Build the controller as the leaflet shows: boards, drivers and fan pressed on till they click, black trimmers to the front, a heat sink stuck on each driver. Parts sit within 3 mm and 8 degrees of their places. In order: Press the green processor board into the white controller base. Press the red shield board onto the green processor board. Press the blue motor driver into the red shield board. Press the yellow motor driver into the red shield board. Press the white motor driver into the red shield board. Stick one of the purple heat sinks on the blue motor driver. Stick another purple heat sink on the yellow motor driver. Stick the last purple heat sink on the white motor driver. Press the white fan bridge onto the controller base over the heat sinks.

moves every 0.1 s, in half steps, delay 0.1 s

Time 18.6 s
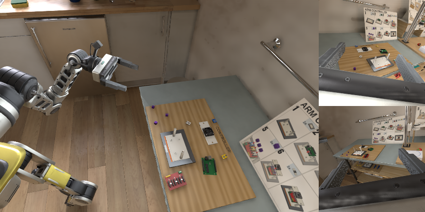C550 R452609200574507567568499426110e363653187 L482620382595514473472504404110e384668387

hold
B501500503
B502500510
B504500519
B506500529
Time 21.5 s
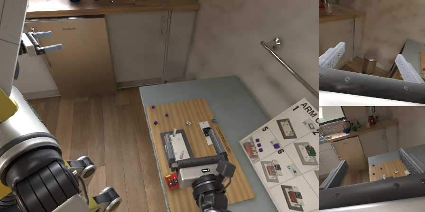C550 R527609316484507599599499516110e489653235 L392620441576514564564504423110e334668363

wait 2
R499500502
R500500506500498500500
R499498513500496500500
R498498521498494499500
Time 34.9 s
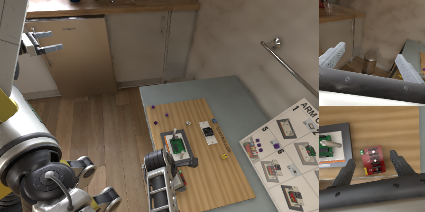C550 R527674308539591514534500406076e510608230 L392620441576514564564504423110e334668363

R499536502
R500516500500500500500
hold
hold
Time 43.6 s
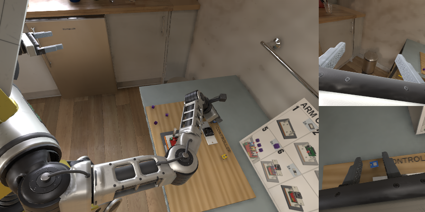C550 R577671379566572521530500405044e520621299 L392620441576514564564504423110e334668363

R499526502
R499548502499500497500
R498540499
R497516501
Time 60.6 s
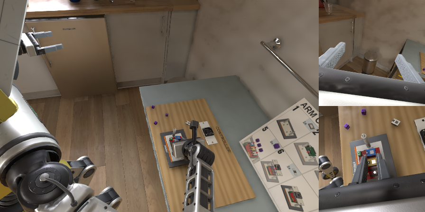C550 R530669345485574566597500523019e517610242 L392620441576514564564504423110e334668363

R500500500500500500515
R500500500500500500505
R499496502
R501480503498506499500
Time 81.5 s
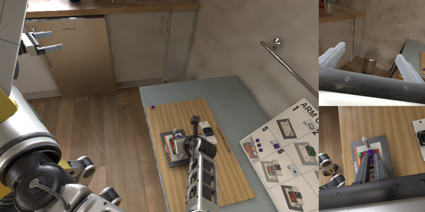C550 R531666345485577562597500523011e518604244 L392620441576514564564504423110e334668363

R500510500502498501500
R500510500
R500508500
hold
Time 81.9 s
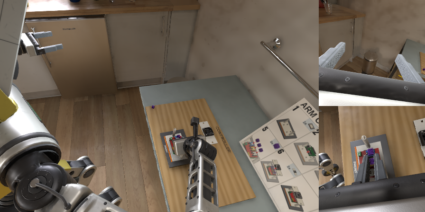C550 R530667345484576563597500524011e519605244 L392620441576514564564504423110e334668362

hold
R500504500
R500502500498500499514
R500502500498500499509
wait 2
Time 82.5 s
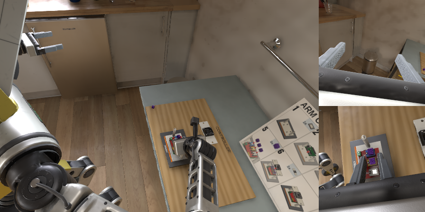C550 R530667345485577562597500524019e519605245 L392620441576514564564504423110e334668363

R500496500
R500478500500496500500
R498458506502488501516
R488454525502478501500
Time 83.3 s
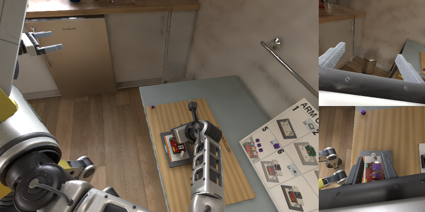C550 R524657356469576556587500549036e523602258 L392620441576514564564504423110e334668363

R463514569500464500500
R461516568500464500500
R461516568502466501500
R462516567502466501500
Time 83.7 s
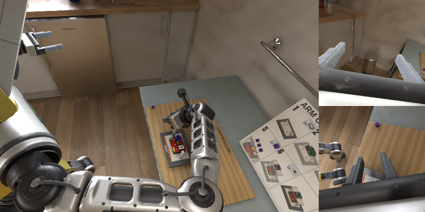C550 R516661371454576546571500571036e526605279 L392620441576514564564504423110e334668363

R462516567500466500500
R461516568500466500500
R461518568500466500500
R463520565502466501500
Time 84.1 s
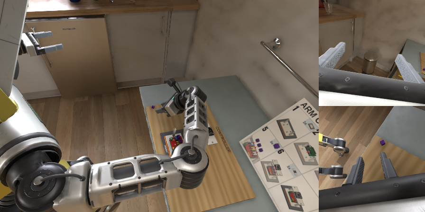C550 R507664386443575532549500587036e521610303 L392620441575514564564504423110e334668363

R467522560502470501500
R477526540500478500500
R489526521500488500500
R497518507
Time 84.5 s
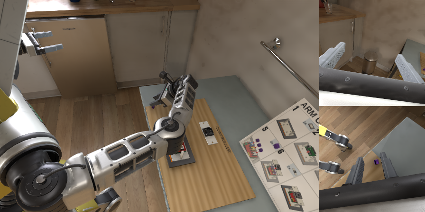C550 R501669397437575520530500595036e510615320 L392620441575514564564504423110e334668363

hold
hold
hold
hold
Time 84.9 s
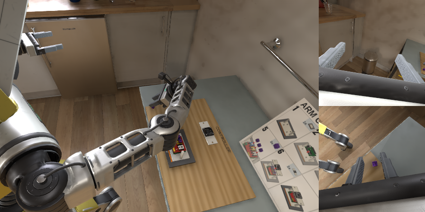C550 R501671397437575520530500595036e510616320 L392620441576514564564504423110e334668363

hold
R502524501
R504546502501498498500
R501540503
R499518502
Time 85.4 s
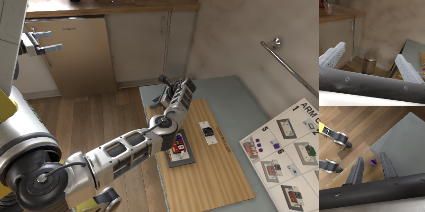C550 R501677398437575519529500596036e507619323 L392620441576514564564504423110e334668363

hold
hold
R500500500500502500464
hold
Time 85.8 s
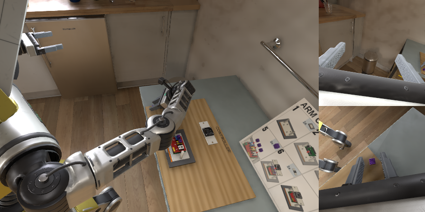C550 R501678398437575520529500596031e507620323 L392620441576514564564504423110e334668363

hold
hold
R501496498
R506482490500506500500
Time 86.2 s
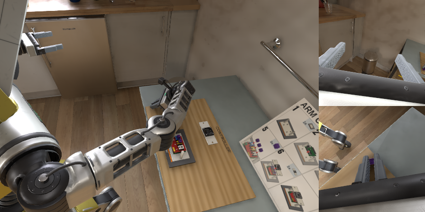C550 R501678398437575520530500595011e508619322 L392620441576514564564504423110e334668363

R514466477500514500500
R525460454500524500500e563466409
R534462434499532502500e564462386
R539466425499534502500
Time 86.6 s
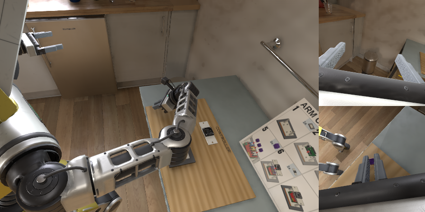C550 R506670388442576530546500589011e520613303 L392620441576514564564504423110e334668363

R540468423500534500500
R540468423500534500500
R540466423499534502500
R540468423499534502500
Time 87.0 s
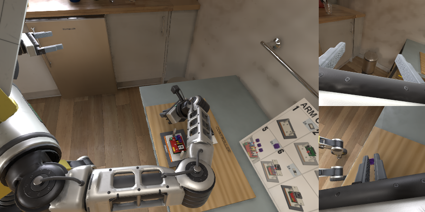C550 R515663371452575545568500573011e526607278 L392620441576514564564504423110e334668362

R539468425500536500500
R539468425500536500500
R542470424500534500500
R542476424500534500500
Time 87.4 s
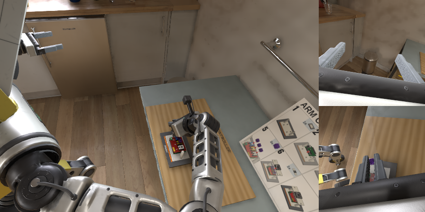C550 R524656354466575557586499552011e522603255 L392620441576514564564504423110e334668362

R539488425499534502500
R532518438499532502500
R525548456500530500500
R514554477500522500500
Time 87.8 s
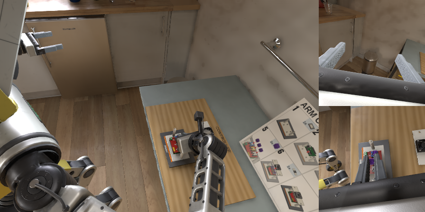C550 R531659340481575563596500529011e516604240 L392620441576514564564504423110e334668362

R505544493500510500500
R500526500
hold
hold
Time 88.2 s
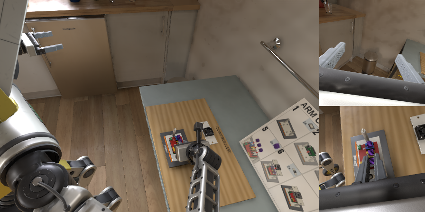C550 R532665340484575564597500524011e516606239 L392620441576514564564504423110e334668362

hold
R500504500500502500500
R500508500503502499500
R501512498
R501512498
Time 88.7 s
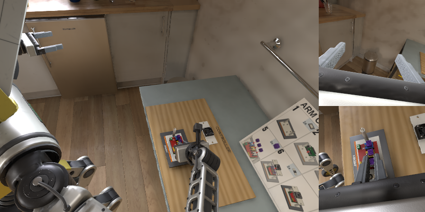C550 R532667339485574565597499523011e516606239 L392620441576514564564504423110e334668362

R500508500
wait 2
R500506500
R500502500498500499517
hold
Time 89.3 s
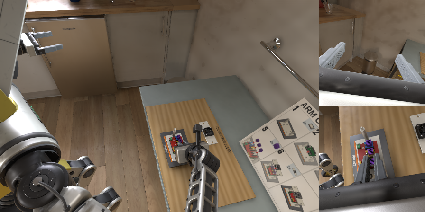C550 R532667339485574565597499523013e515606239 L392620441576514564564504423110e334668362

R499500502500500500500
hold
R498500504
R492498520e511492515
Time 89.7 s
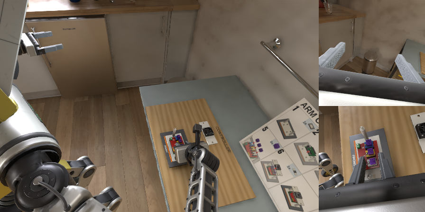C550 R532667340485574565597499523028e516606239 L392620441576514564564504423110e334668363

R487500536e516492528
R491510527e512500524
R496524509e507504514
R500526500
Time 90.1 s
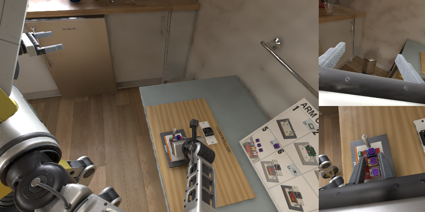C550 R530670345485575565597499523028e518605244 L392620441576514564564504423110e334668363

R501520498
hold
R501512498
hold
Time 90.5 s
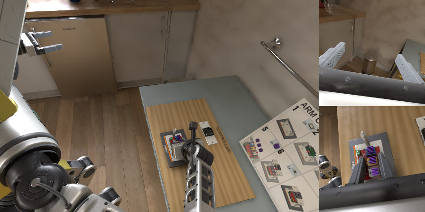C550 R530671345485574566597499523028e518606244 L392620441576514564564504423110e334668363

hold
R500488500
R502466501
R508450506
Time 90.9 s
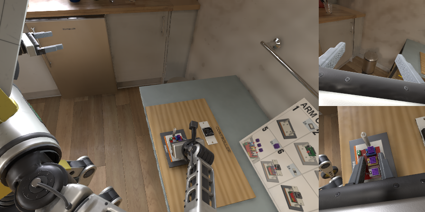C550 R530668345485574565597499523028e518605243 L392620441576514564564504423110e334668363

R521454511500500500534
R553474528
R581498544
R593512553
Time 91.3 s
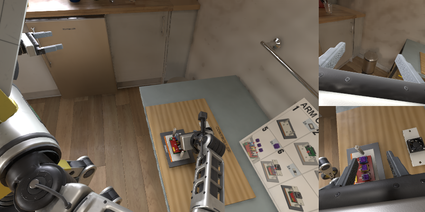C550 R541662351485574565597500523062e521604251 L392620441576514564564504423110e334668363

R593516553
R592520551
R587524546502502501500
R560530533
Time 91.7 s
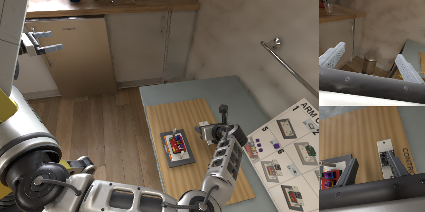C550 R561666362484574565597501523062e525610271 L392620441576514564564504423110e334668363

R532532517
R515520506
hold
hold
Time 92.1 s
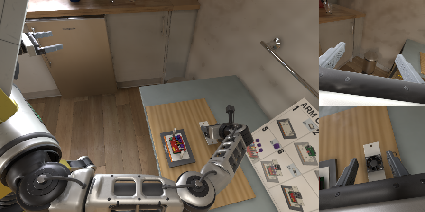C550 R565670364484574566597500523062e525613278 L392620441576514564564504423110e334668363

hold
R500526500e498506506
R500548500e495518511
R500540500e497518512
R499518502
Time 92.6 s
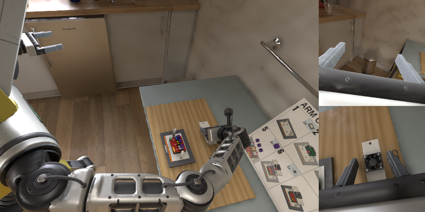C550 R565677364484574566597500523062e525616280 L392620441576514564564504423110e334668363

R500504500501500498500
hold
hold
R500500500500500500460
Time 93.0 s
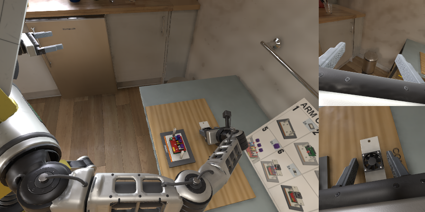C550 R565678364485574566597500523062e525616279 L392620441576514564564504423110e334668362

R500500500500500500460
R500500500500500500460
R500500500500500500490
R498498499500500500490
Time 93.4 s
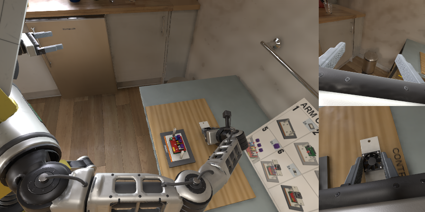C550 R565678364485574566597500523039e525616279 L392620441576514564564504423110e334668362

R492482494500500500490
R479462487
R456452475
R433452464
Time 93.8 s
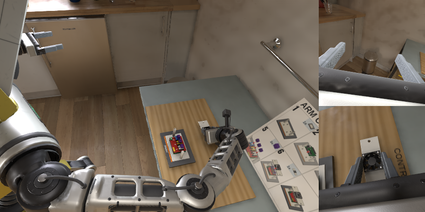C550 R562672362485574566597499523039e525611270 L392620441576514564564504423110e334668362

R424452458
R422454457499498502500
R422454457
R422456457
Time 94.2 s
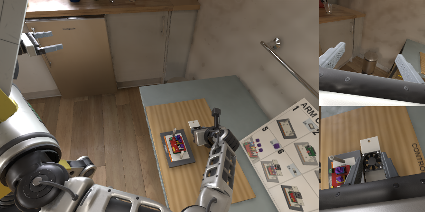C550 R545662353485574566597499523039e522604252 L392620441576514564564504423110e334668362

R424464458
R433476464
R458500476
R482520491
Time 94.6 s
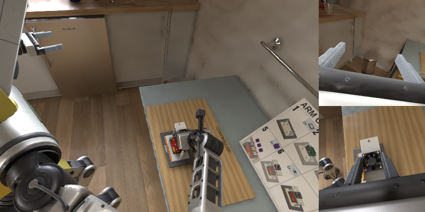C550 R530655345485574566597499523039e516603240 L392620441576514564564504423110e334668362

R494522498
R498508499
hold
hold
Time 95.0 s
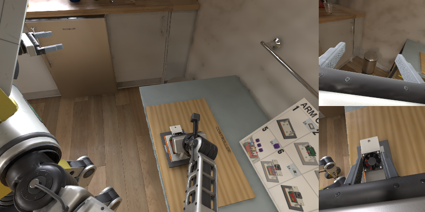C550 R528658344484574566597500523039e516604240 L392620441576514564564504423110e334668362

R500502500
R500506500501500498500
R500508500
R500508500
R500512500
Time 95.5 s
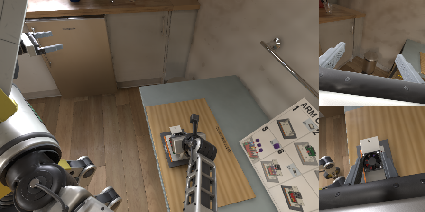C550 R528660344485574566597499523039e516604240 L392620441576514564564504423110e334668362

R500514500
R500512500
R500512500
R500514500
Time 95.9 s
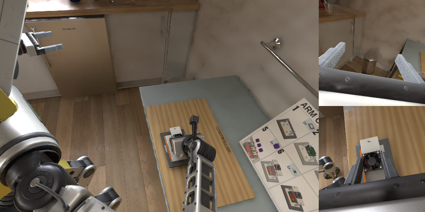C550 R528661344485573566597499523039e517604241 L392620441576514564564504423110e334668362

hold
hold
R500506500
R500498500
hold
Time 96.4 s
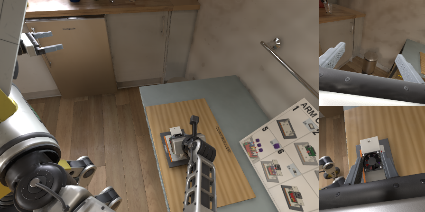C550 R528661344485573566597499523039e517605241 L392620441576514564564504423110e334668362

hold
hold
R500496500499500497514
hold
R500500500500500500500
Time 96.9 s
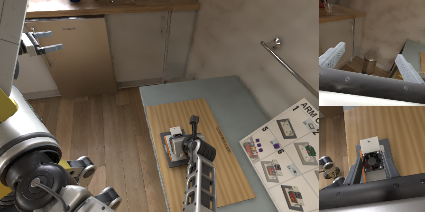C550 R528661344485574566597498523053e517604241 L392620441576514564564504423110e334668363

hold
R500498500
R501482498
R502464496500500500540
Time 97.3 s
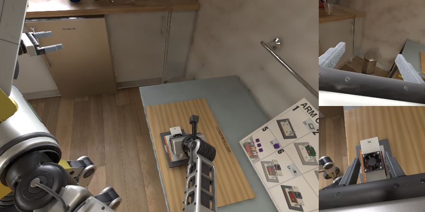C550 R528660344485574566597499523053e516604240 L392620441576514564564504423110e334668362

R503446482500500500540
R507434466500500500533
R509438456
R511446457
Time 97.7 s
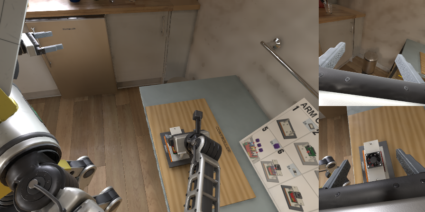C550 R530648339485573566597499523100e512603234 L392620441576514564564504423110e334668362

R509458467
R505472476
R503488488
hold
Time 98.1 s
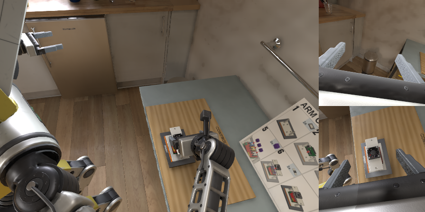C550 R531640332485573566597499523100e510603230 L392620441576514564564504423110e334668362

hold
R500500500
hold
hold
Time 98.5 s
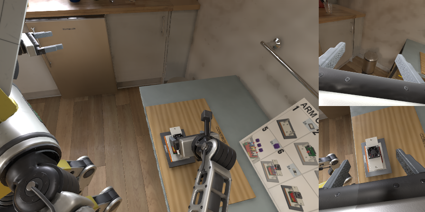C550 R531640332485574566597499523100e510603230 L392620441576514564564504423110e334668362

hold
hold
hold
hold
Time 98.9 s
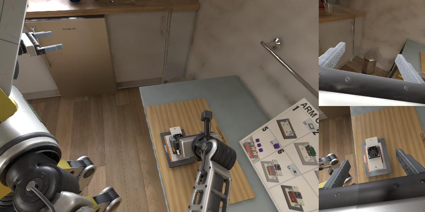C550 R531640332485574566597499523100e510603230 L392620441576514564564504423110e334668362

done
